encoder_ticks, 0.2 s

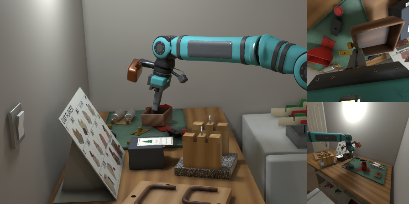R joints 37 6 85 6 76 -23, 641 -408 137, 23 -4 -97, 26 97 2, 4. Base. Camera 557 1390 616, 5 -97 -25, -100 -4 -5
2469,2119,3017,2118,2917,1789,4,0,0,2048

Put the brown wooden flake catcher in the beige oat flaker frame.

2449,2073,3040,2079,2950,1958,0,0,0,2048
